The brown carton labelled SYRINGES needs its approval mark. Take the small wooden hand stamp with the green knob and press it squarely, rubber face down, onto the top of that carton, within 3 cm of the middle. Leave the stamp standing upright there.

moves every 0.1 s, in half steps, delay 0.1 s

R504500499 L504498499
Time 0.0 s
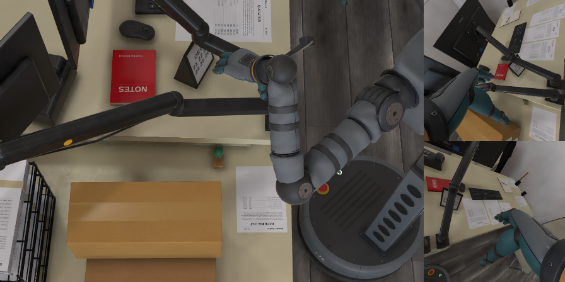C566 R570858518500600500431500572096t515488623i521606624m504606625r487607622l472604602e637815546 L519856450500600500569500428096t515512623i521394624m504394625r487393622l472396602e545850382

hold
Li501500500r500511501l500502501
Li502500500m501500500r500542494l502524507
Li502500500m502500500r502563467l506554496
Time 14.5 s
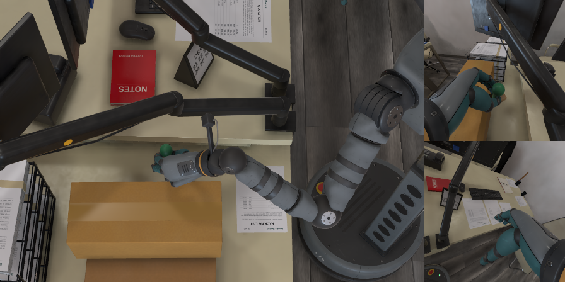C566 R570858518501600500431500572096t515488623i521606624m504606625r487607622l472604602e637815546 L469894413467579552588505547011t516467624i524442625m506441625r490458557l478459553e565887381

L466492408508476500500e489486496
L471508411506476500500e491488495
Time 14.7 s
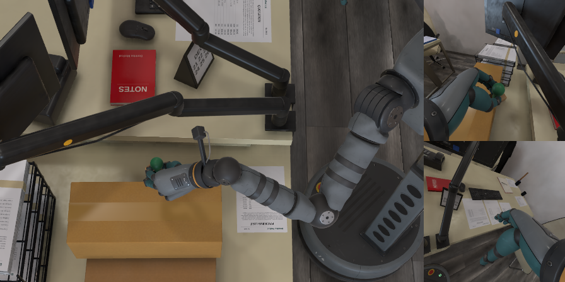C566 R570858518501600500431500572096t515488623i521606624m504606625r487607622l472604602e637815546 L465892403463577552583503556010t516467624i524442625m506441625r490458557l478459553e563886381

L479524426504480499500
L486534450504486501500
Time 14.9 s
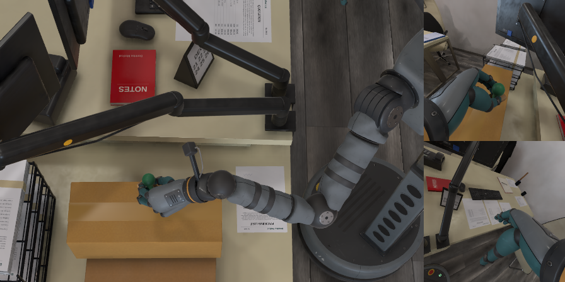C566 R570858518501600500431500572096t515488623i521606624m504606625r487607622l472604602e637815546 L462894393459576551578501562010t516467624i524442625m506441625r490458557l478459553e563886380

L496530474502492501500
L501516490
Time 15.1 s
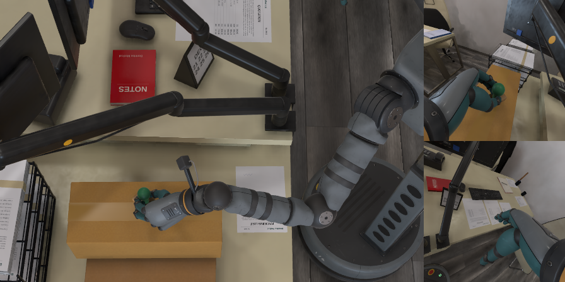C566 R570858518501600500431500572096t515488623i521606624m504606625r487607622l472604602e637815546 L460898388457575550575500566010t516467624i524442625m506441625r490458557l478459553e563887381

hold
L504498501
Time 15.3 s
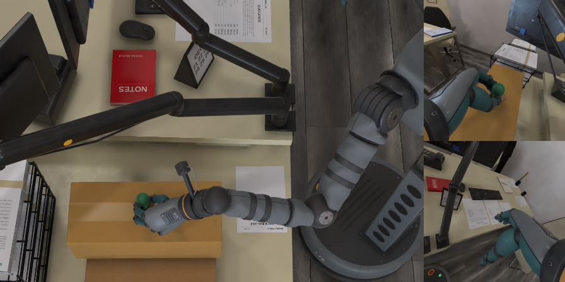C566 R570858518501600500431500572096t515488623i521606624m504606625r487607622l472604602e637815546 L460899388456575550575500566010t516467624i524442625m506441625r490458557l478459553e563887381

hold
L504506501501498503500
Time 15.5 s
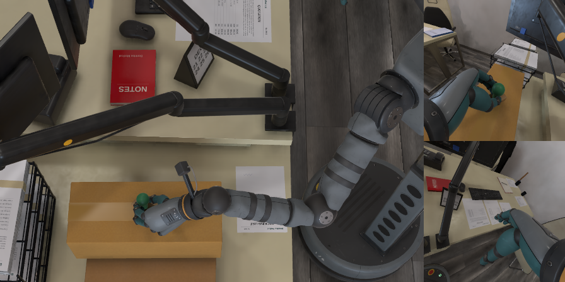C566 R570858518501600500431500572096t515488623i521606624m504606625r487607622l472604602e637815546 L460899388456575550575500566010t516467624i524442625m506441625r490458557l478459553e563887381

L504520499506498506500
L504526499508500507500
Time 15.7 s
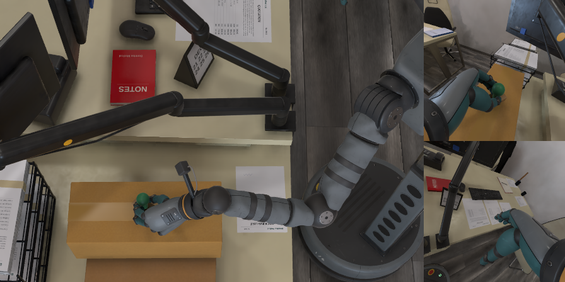C566 R570858518501600500431500572096t515488623i521606624m504606625r487607622l472604602e637815546 L460900388456575550575500567010t516467624i524442625m506441625r490458557l478459553e564887381

L504522499
L504516501501500503500
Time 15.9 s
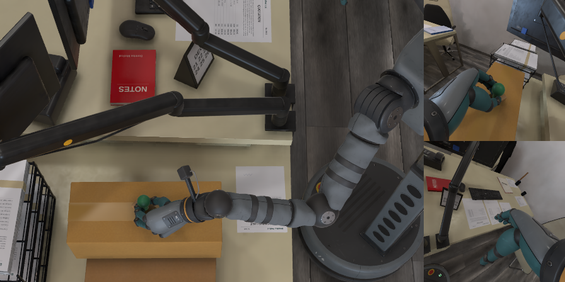C566 R570858518501600500431500572096t515488623i521606624m504606625r487607622l472604602e637815546 L460903388454572552575500567010t516467624i524442625m506441625r490458557l478459553e565890382

L502518501
L503514499
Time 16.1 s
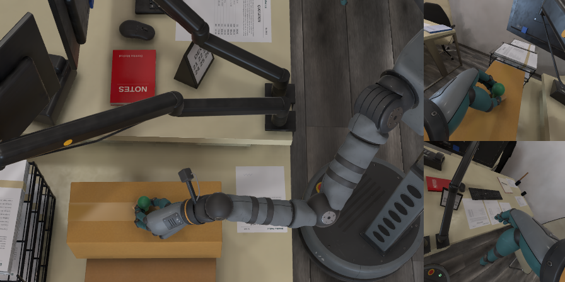C566 R570858518501600500431500572096t515488623i521606624m504606625r487607622l472604602e637815546 L460905388453571552575500567010t516467624i524442625m506441625r490458557l478459553e566891383

L504512499
Lt499492498i500502500
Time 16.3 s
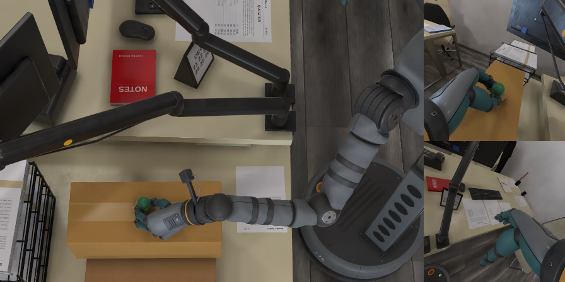C566 R570858518500600500431500572096t515488623i521606624m504606625r487607622l472604602e637815546 L460905388452570553575501567010t516467624i524442625m507441625r490458557l478459553e566891383

hold
hold
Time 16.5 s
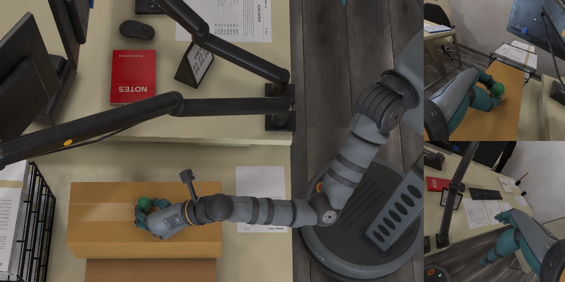C566 R570858518501600500431500572096t515488623i521606624m504606625r487607622l472604602e637815546 L460906388452570553575501567010t516467624i524442626m507441625r490458557l478459553e566891383

L504504499
L504502499t499494498m499503499
L504502499t500498500i500501500m500501500
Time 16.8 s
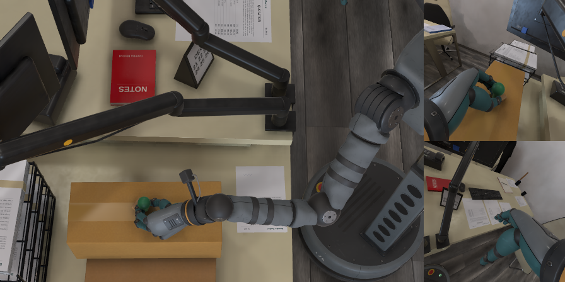C566 R570858518501600500431500572096t515488623i521606624m504606625r487607622l472604602e637815546 L460905388452571553575501567010t516467624i524442626m507441625r490458557l478459553e566891383

L504502499t500501500i500499500m500499500
Lt500501500i500498500
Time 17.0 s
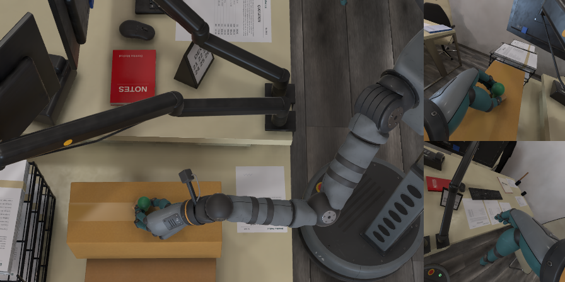C566 R570858518501600500431501572096t515488623i521606624m504606625r487607622l472604602e637815546 L460905388453571553575500567012t516468625i524442626m507441625r490458557l478459553e566891383

Lt500502500i500498500m500498500
Lt500502500i500497500m500497500
Lt500505500i500493500m500493501r500501501l500500501
Lt499510500i500488500m500485501r500501502l500501504
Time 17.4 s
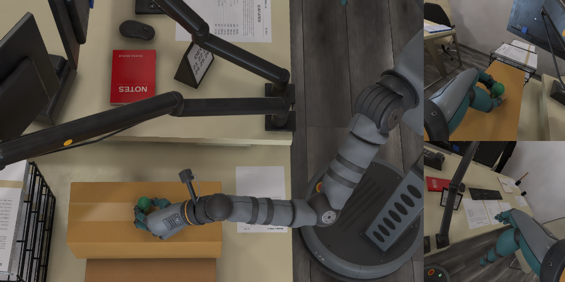C566 R570858518501600500431500572096t515488623i521606624m504606625r487607622l472604602e637815546 L460905388453571552575500567016t516470625i524439626m507440624r490458557l478459553e566891383

Lt499515500i500484500m499479501r500501506
Li500487500m499477500r500501505l500500503
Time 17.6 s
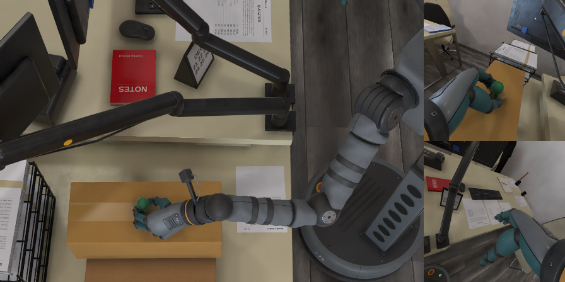C566 R570858518501600500431500572096t515488623i521606624m504606625r487607622l472604602e637815546 L460905388453571552575500567025t516474625i524434626m507435625r490459558l478460554e566891383

Lm500491500r500501504l500500502
Lm500501500
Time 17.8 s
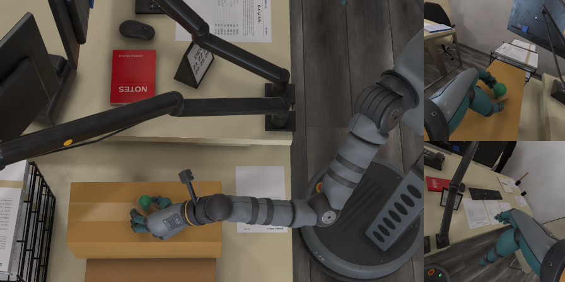C566 R570858518501600500431500572096t515488623i521606624m504606625r487607622l472604602e637815546 L460906388453571552575500567050t515484625i524422626m506416625r490460563l478460557e566891383

Lr500500502l500500502
Lr500500502l501500501
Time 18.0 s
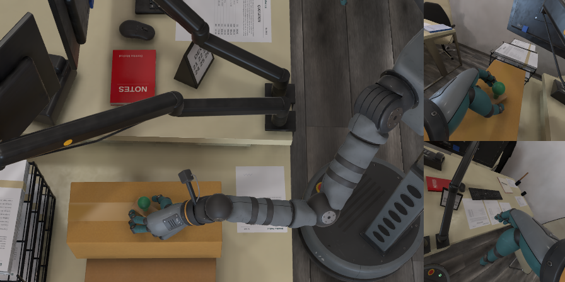C566 R570858518501600500431500572096t515488623i521606624m504606625r487607622l472604602e637815546 L460906388453571552575500567051t515486625i524421626m506418625r490460564l478460558e566891383

L504496499t500502500i500497500m500499500l501501502
L508486494t500508500i500492500m500493500l501501501
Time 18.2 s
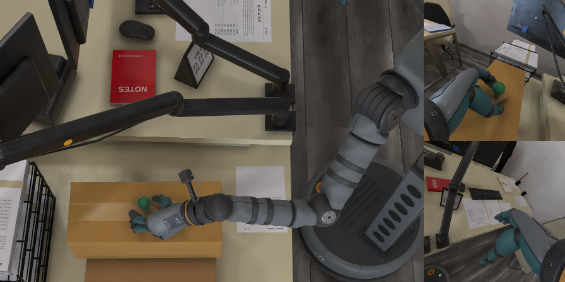C566 R570858518501600500431500572096t515488623i521606624m504606625r487607622l472604602e637815546 L460906388453571552575500567051t515486625i524421626m506420625r490460565l478460559e566891383

L512476489t500509500i500491500m500491500
L515466486
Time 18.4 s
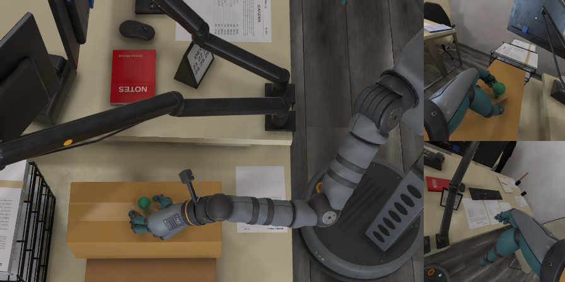C566 R570858518501600500431500572096t515488623i521606624m504606625r487607622l472604602e637815546 L460905387453571552574500567056t515488625i524417626m506417625r490460566l479461560e566891383

L517460484
L520456483
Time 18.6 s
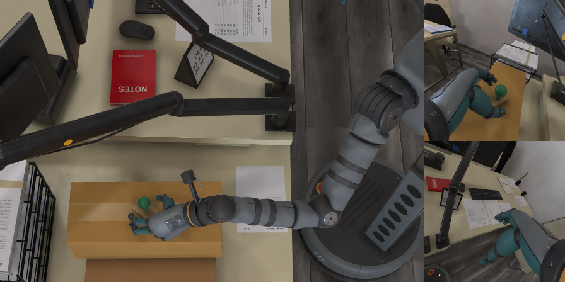C566 R570858518501600500431500572096t515488623i521606624m504606625r487607622l472604602e637815546 L462900385453571552574500567068t515495625i524412626m506411625r490460566l479461560e567890381

L520452483t500501500
L518448483
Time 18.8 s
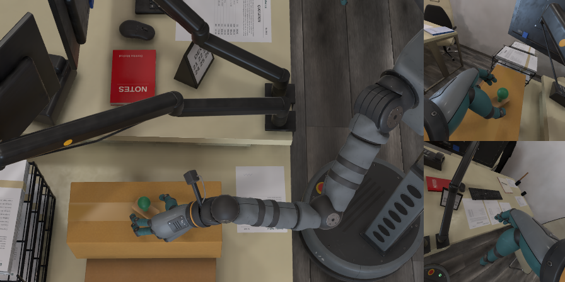C566 R570858518501600500431500572096t515488623i521606624m504606625r487607622l472604602e637815546 L464895383453571552574500567069t515495625i524411626m506411625r490460566l479461560e567888380

L517442484e495474484
L515434486
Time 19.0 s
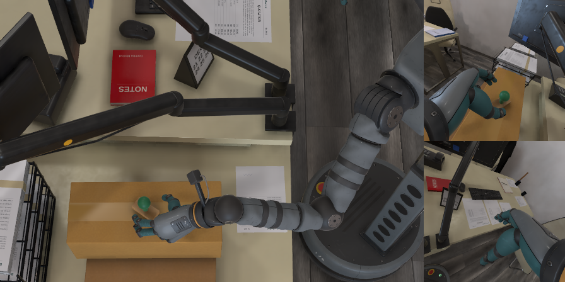C566 R570858518501600500431500572096t515488623i521606624m504606625r487607622l472604602e637815546 L465890381453571552574500567070t515496625i524411626m506411625r490460566l479461560e567886378

L514430488
L511434491
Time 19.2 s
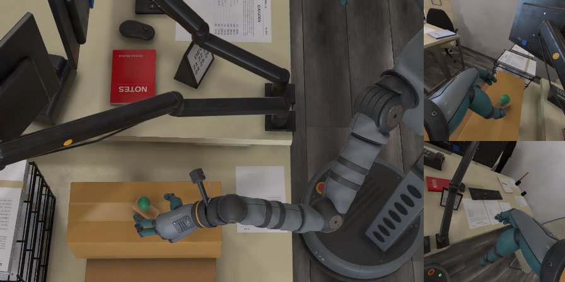C566 R570858518501600500431500572096t515488623i521606624m504606625r487607622l472604602e637815546 L467882380453571552574500567070t515496625i524411626m506411625r490460566l479461560e565883377

L508444496
L507468498
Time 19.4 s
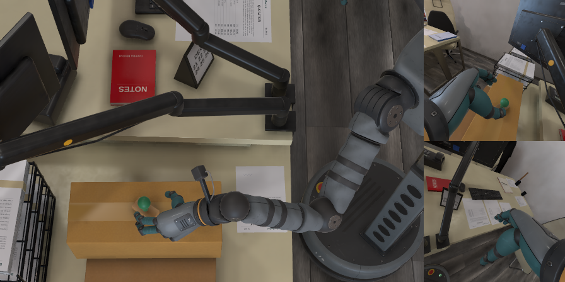C566 R570858518501600500431500572096t515488623i521606624m504606625r487607622l472604602e637815546 L468877379453571552574500567070t515496625i524411626m506411625r490460566l479461560e564881377

L504490499
hold
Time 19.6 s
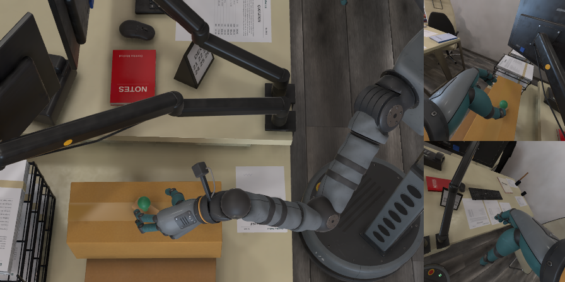C566 R570858518501600500431500572096t515488623i521606624m504606625r487607622l472604602e637815546 L468873379453571552574500567070t515496625i524411626m506411625r490460566l479461560e563880376

hold
hold
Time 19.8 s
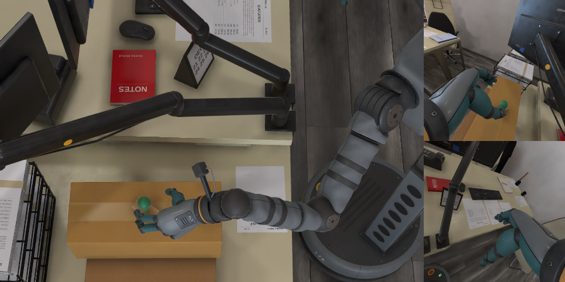C566 R570858518501600500431500572096t515488623i521606624m504606625r487607622l472604602e637815546 L468873379453571552575500567070t515496625i524411626m506411625r490460566l479461560e563880376

hold
hold
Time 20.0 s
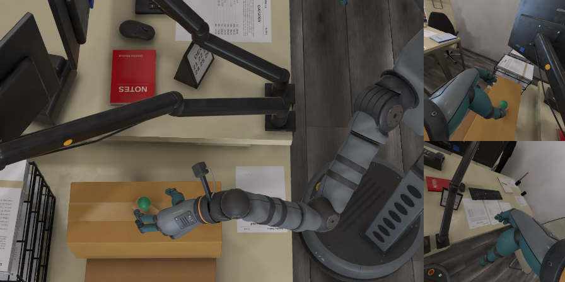C566 R570858518501600500431500572096t515488623i521606624m504606625r487607622l472604602e637815546 L468873379453571552575500567070t515496625i524411626m506411625r490460566l479461560e563880376

L504498499
hold
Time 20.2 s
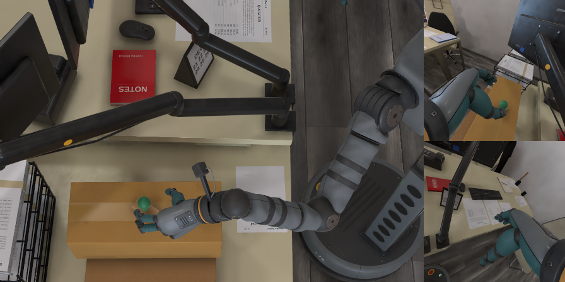C566 R570858518501600500431500572096t515488623i521606624m504606625r487607622l472604602e637815546 L468873379453571552575500567070t515496625i524411626m506411625r490460566l479461560e563880376

hold
hold
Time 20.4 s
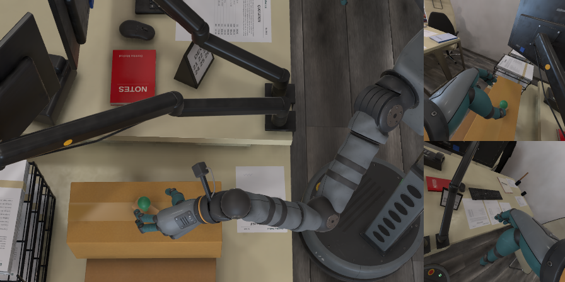C566 R570858518501600500431500572096t515488623i521606624m504606625r487607622l472604602e637815546 L468873379453571552575500567070t515496625i524411626m506411625r490460566l479461560e563880376

done
